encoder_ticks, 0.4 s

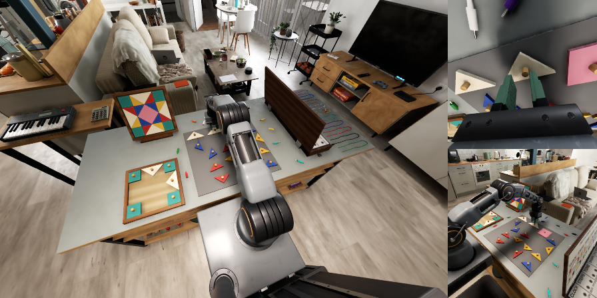R joints 3 63 59 1 58 4, 660 -25 58, 0 1 -100, -11 -99 -1, 27. Torso joints 518. Base. Camera 9 141 736, 55 -20 -81, -34 -94 0
2077,2766,2715,2055,2710,2089,27,518,0,0,2048

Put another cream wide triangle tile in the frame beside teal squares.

2080,2776,2706,2048,2707,2075,27,518,0,0,2048
